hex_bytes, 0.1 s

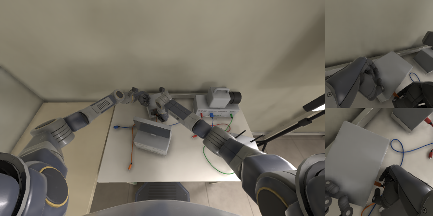R -43 725 428, -66 75 9, 75 64 14, 12, tips 17 28 106, 17 66 108, 6 44 74, -10 41 65, -22 39 59. L -82 671 496, 66 74 -16, -11 -11 -99, 4, tips 17 -33 106, 18 -60 107, 6 -44 74, -10 -40 66, -22 -39 60. Base. Head 0 56. Camera 778, 0 83 56, 100 0 0

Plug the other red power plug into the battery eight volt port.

7FE8037B6800800800DDF800800800800800800800800800800800800800800800800800800800800800DD4800800800800800800800800800800800800800800800800800800800800
